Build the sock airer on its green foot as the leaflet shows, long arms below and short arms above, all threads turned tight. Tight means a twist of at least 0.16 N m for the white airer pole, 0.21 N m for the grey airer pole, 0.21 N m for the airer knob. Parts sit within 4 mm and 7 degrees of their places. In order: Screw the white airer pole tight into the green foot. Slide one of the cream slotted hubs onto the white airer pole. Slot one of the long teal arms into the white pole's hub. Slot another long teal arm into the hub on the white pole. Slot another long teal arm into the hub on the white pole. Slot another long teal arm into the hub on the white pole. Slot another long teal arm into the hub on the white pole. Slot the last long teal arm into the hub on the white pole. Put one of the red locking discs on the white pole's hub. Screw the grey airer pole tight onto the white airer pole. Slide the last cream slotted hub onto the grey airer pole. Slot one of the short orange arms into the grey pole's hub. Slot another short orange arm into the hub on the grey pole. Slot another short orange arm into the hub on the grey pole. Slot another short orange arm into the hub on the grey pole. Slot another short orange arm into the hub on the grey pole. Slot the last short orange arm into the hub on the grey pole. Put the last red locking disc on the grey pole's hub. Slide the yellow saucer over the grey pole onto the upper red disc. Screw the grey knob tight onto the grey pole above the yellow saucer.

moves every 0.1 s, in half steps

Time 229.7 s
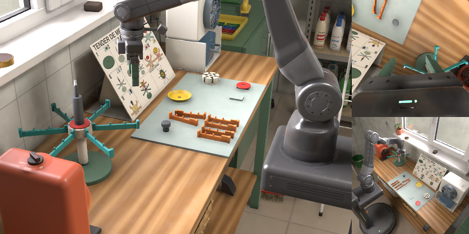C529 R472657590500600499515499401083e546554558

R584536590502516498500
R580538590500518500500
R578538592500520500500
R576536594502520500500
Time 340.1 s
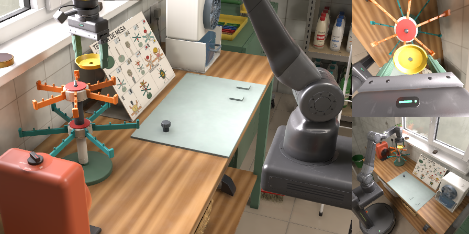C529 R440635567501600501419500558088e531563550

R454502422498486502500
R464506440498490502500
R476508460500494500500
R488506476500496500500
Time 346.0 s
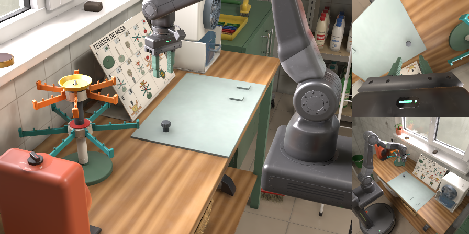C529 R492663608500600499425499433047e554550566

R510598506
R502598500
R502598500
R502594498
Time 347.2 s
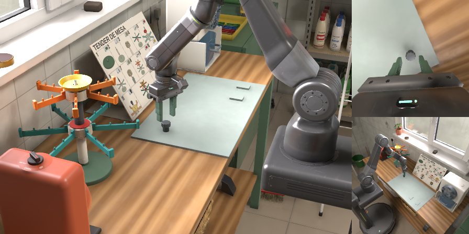C529 R493701608500600500427500432047e533565575

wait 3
R502500498
R500500496
hold
hold
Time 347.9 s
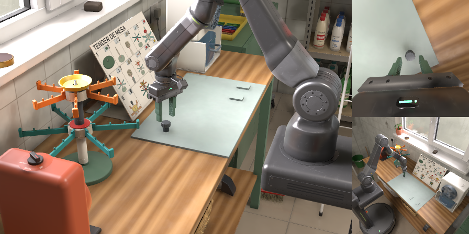C529 R493701608500600500427500432047e533565575

hold
R502508500
R504520500
R502530500
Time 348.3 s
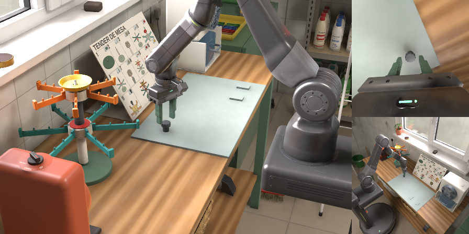C529 R493704608500600500427500432047e531567575

R502536498
R502530498
R502522498
R502512500
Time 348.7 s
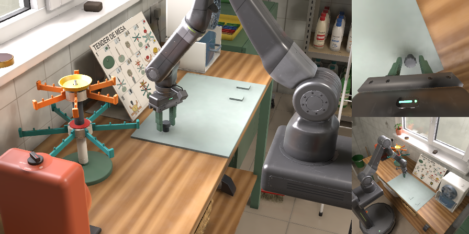C529 R493710608500600500427500432047e527571577

R502506500
hold
hold
R500498500500502500460
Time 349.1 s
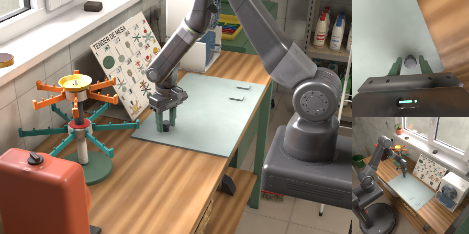C529 R493711608500600500427500432047e527571577

R500498500500502500460
R502500498500500500460
hold
hold
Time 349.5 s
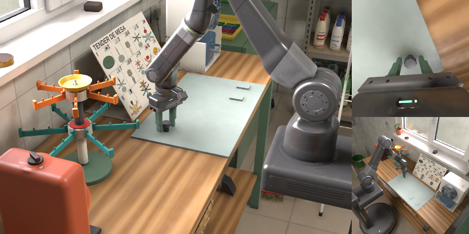C529 R493711608500600500427500432046e527571577

hold
R502498500500500500463
hold
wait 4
R502484500
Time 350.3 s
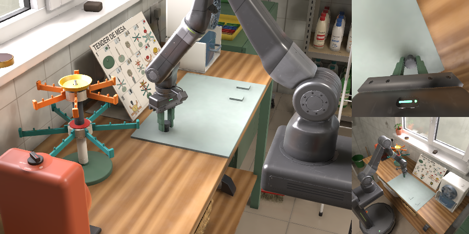C529 R493711608500600500427500432030e527571577

R502468498
R502444498
R500424500
R500410500
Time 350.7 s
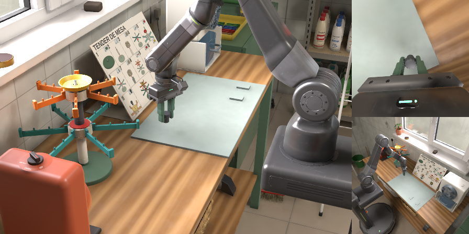C529 R493699608500600500427500432030e534564574

R502406500
R502406498
R502406498
R498404496500498500500
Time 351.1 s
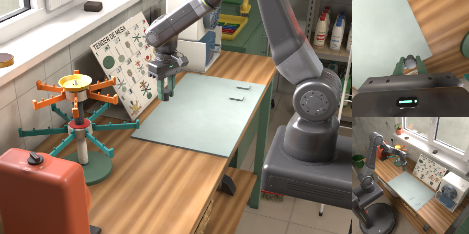C529 R493679608500600500427500432030e546555569

R492404492500496500500
R478404478500492500500
R464406464500486500500
R446406450500480500500
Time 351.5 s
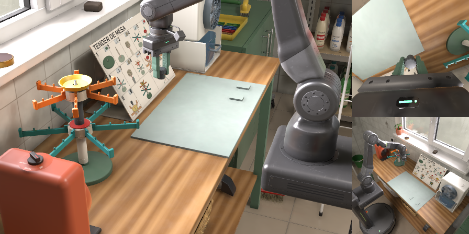C529 R488658604500600500431500427030e555550563

R430406436500476500500
R418416426500472500500
R414430420500470500500
R412448420500470500500
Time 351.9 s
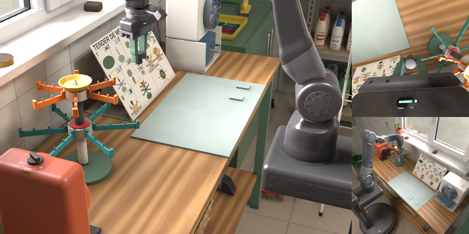C529 R471640588500600501447501415030e553550557

R410464420498472500500
R410480420498474500500
R412488420500474500500
R414494420500476502500
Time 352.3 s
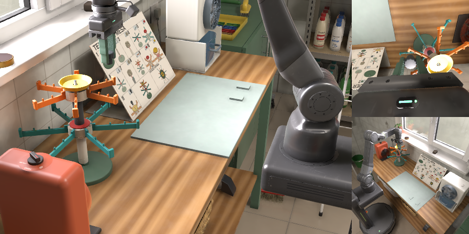C529 R451634571501600501466501406030e539557551

R420498426498478502500
R434502438498482502500
R448504452500486502500
R466504468500490500500
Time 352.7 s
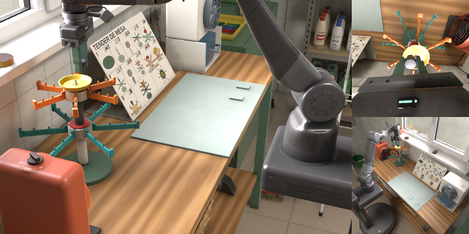C529 R435635557500600500480500402030e527566545

R480504482
R492502494
hold
R504498500
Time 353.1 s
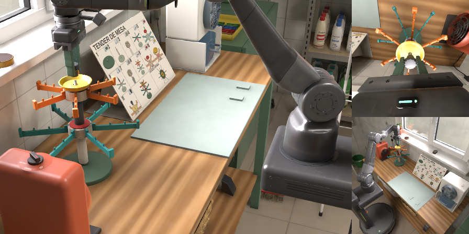C529 R432635554500600500482500402030e524569544

R504498500500498502500
hold
hold
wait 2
R502496504
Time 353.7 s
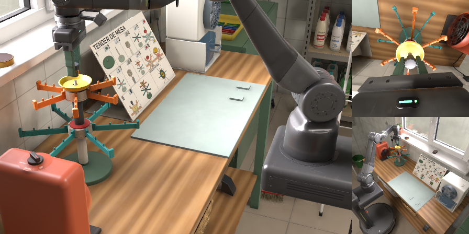C529 R432635554500600500483500402030e525568544

hold
hold
hold
R504502502
R504506502
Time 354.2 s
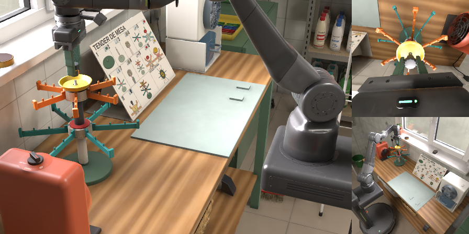C529 R432635554500600500483500402030e524568544

R504508502
R504508500
R504508500
R504508500
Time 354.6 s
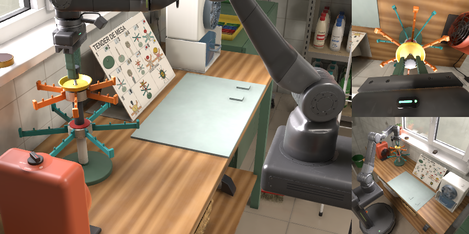C529 R432638554500600500483500402030e524568544

R502508502
R502508502
R504508502
R504508500
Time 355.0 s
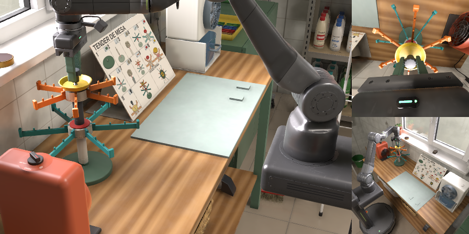C529 R432640554500600500483500402030e524569544

R502506500
R502508502
R504508502
R504512502
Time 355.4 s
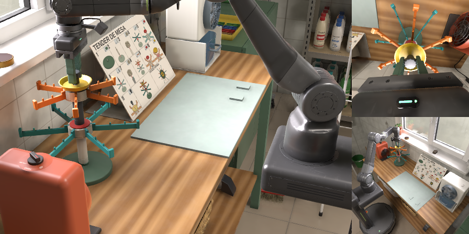C529 R432641554499600500483500402030e524569544

R502498502
hold
hold
hold
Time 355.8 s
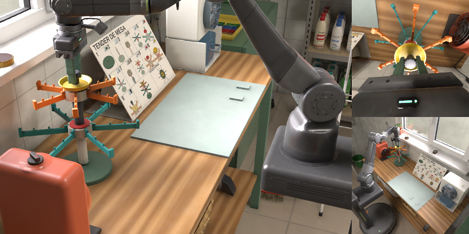C529 R432641554500600500483500402030e524569544

hold
hold
R504500502500544500500
R504500502500586500500
R504500502500602500500
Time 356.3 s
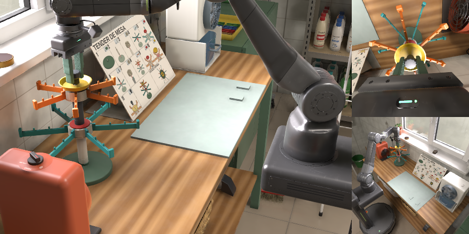C529 R432641554500600500444500417030e524569544

R504500502500602500500
R504500502498602500500
R504500502498602500500
R502500502500602500500
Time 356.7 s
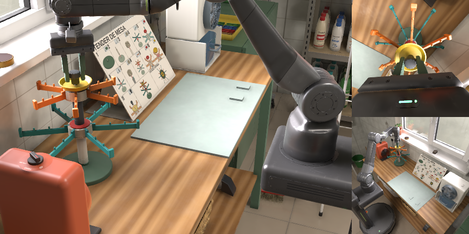C529 R432641554500600500402500479030e524569544

R502500502500602500500
R504500502500602500500
R504500502500602500500
R502500502500602500500
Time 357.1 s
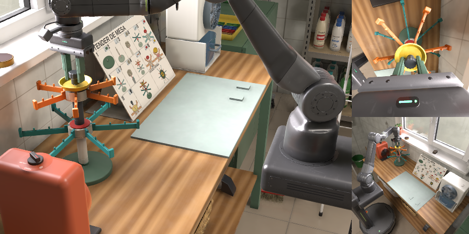C529 R432641554500600500416500554030e524569544

R502500502500602502500
R504500502500602502500
R502500502500602502500
R502500502500602500500
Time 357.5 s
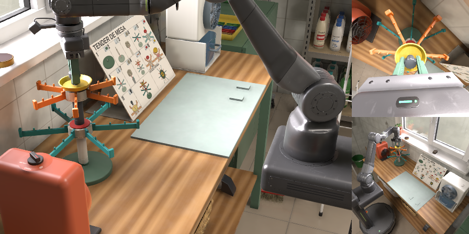C529 R432641554500600500477500597030e524569544

R504500502500602500500
R504500502500602500500
R504500502500602500500
R504500502500602500500
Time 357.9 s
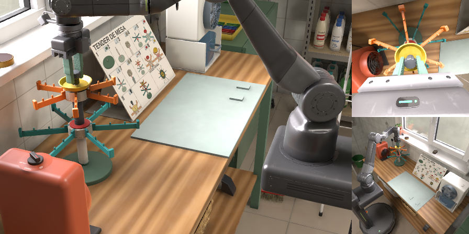C529 R432641554500600500551500586030e524569544

R504500502500602500500
R504500502500602500500
R504500502500602500500
R504502502500602500500
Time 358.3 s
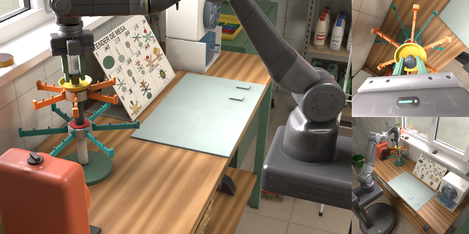C529 R432641554500600500597500526030e524569544

R504502502500602500500
R504502502500602500500
R504502502500602500500
R504502502500602500500
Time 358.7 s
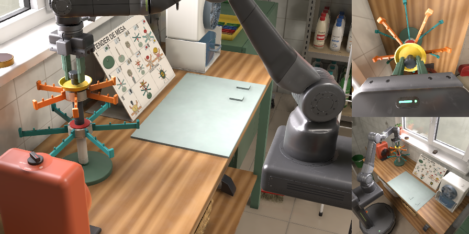C529 R432641554500600500587500451030e524569544

R504502502500602500500
R504502502500602500500
R504502502500596500500
R502502502500560500500
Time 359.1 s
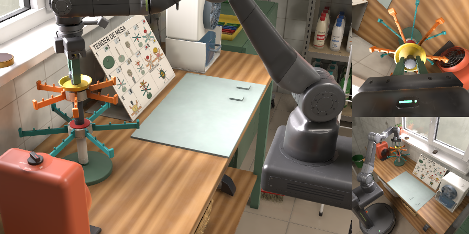C529 R432641554500600500534500406030e524569544

hold
R504500502500504500500
hold
hold
R504502502500498500512
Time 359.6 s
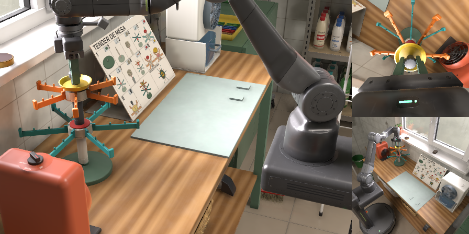C529 R432641554500600500530500404030e524569544

hold
hold
R502500502
R502496500500492500500
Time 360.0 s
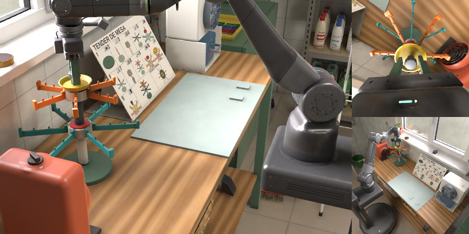C529 R432642555500600500531500405042e524569544

R502496500500456500500
R502498500500418502500
R504498500500402502500
R504498502500400500500
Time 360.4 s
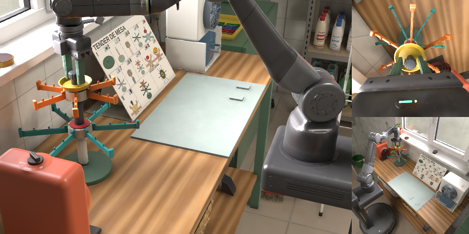C529 R432642554500600500579500439042e524569544

R502498502500398500500
R502500502500398500500
R504498500500398500500
R504498500500398500500
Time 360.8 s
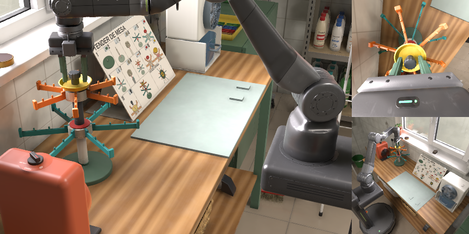C529 R432642554500600500599500511042e524569544

R502498500500398500500
R502498502500398500500
R502498502500398500500
R504498502500398500500
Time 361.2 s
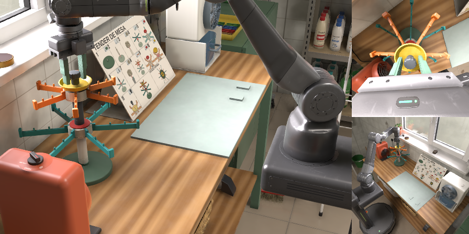C529 R432642554500600500563500578042e524569544

R504498500500398500500
R504498500500398500500
R502498502500398500500
R502498502500398500500
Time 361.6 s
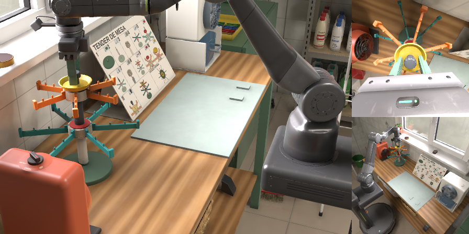C529 R432642554500600500491500600042e524569544

R502498502500398502500
R504498500500398502500
R504498500500400500500
R502498500502398500500
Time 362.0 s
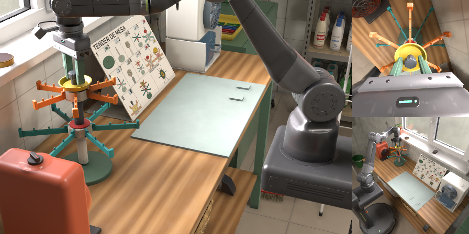C529 R432642554500600500424500565042e524569544

R502498502502398500500
R504498502500398500500
R504498502500398500500
R504498502500398500500
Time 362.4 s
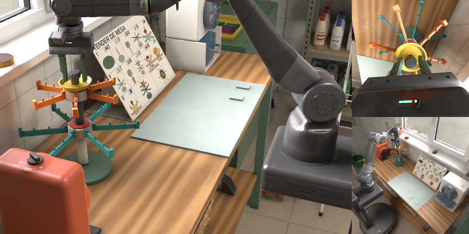C529 R432642554500600500400500494042e524569544

R502498500500398500500
R502498500500398500500
R502498500500398500500
R504498502500398500500
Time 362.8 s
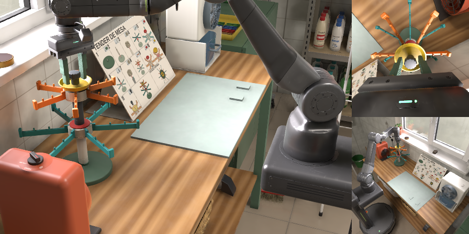C529 R432642554500600500433500426042e523569544

R504498502500398500500
R504498502500406502500
R502498500500442502500
R502498500500480500500
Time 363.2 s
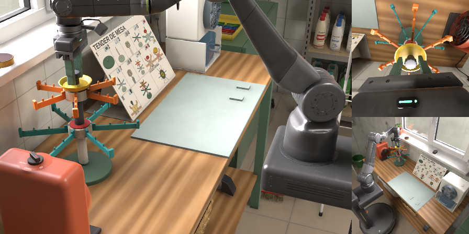C529 R432642554500600500482500402042e524569544

hold
R502500502500500500460
R504498502500500500460
R504498502500500500460
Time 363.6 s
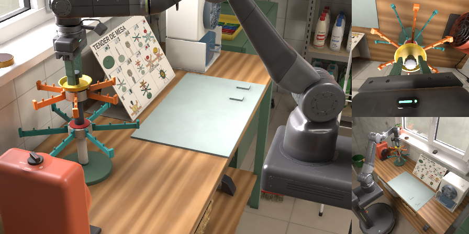C529 R432642554500600500482500402032e524569544

hold
R504498502498502500490
R504498502498502500490
R502498502500506500490
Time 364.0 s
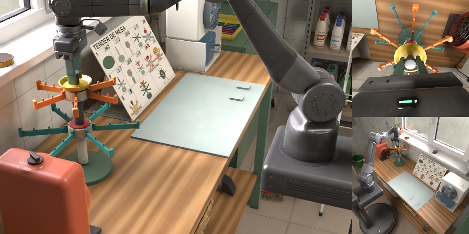C529 R432642554500600500481500402030e524569544

R502498502500542500500
R504498502500582502500
R504498502500598502500
R502498502500602500500
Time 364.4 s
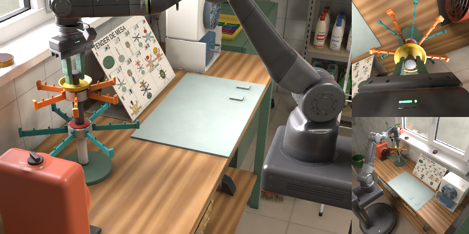C529 R432642554500600500429500429030e524569544

R502498502498602500500
R504498502500602502500
R504498502500602502500
R502498502500602502500
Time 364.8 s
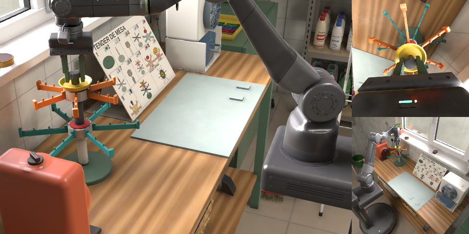C529 R432642554501600500400501499030e524569544

R502498502500602502500
R504498502500602502500
R502498502500602502500
R502498502500602502500
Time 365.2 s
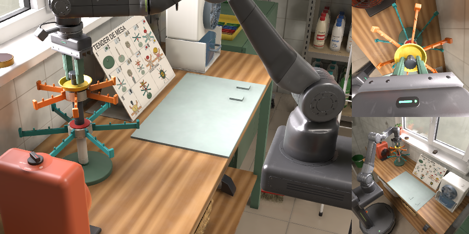C529 R432642554501600500428501569030e524569544

R504498502500602502500
R504498502500602500500
R504498502500602500500
R504498502500602500500
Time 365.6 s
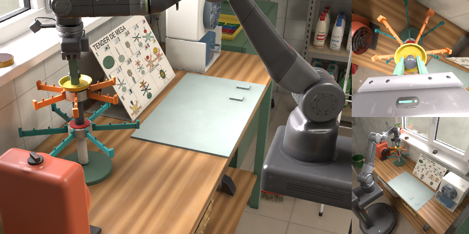C529 R432642554500600499496501600030e524569544

R504498502500602500500
R504498502500602500500
R504498502500602500500
R504498502500602500500
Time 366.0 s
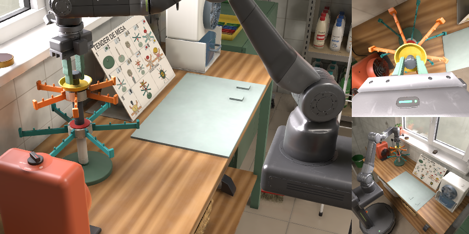C529 R432642554500600500567500574030e524569544

R504498502500602500500
R504498502500602500500
R504498502500602500500
R504498502500602500500
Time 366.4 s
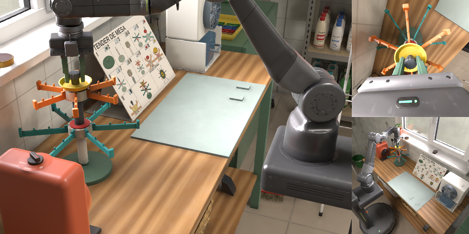C529 R432642554500600500600500506030e524569544

R504498502500602500500
R504498502500602500500
R504498502500602500500
R502498502500602500500
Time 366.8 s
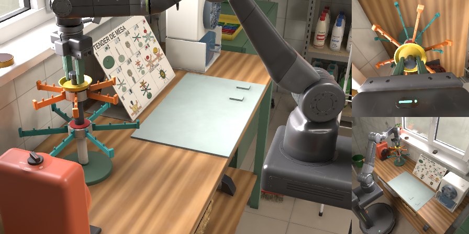C529 R432642554500600500576500435030e524569544

R502498502500602500500
R504498502500596500500
R504498502500560500500
hold
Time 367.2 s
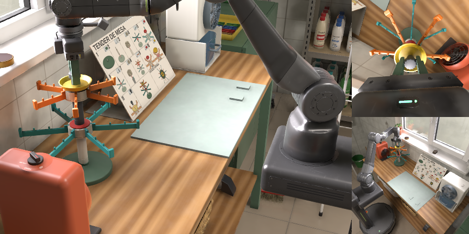C529 R432642554500600500530500405030e524569544

hold
hold
R504498502500500500512
hold
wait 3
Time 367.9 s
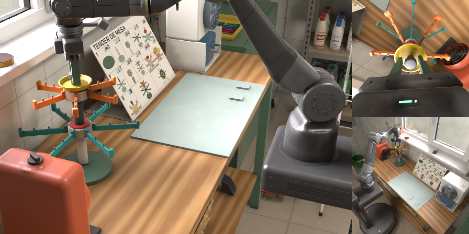C529 R432642555500600500530500405042e524569544

R502498500
R502498500500478500500
R502498500500436500500
R502498500500408500500
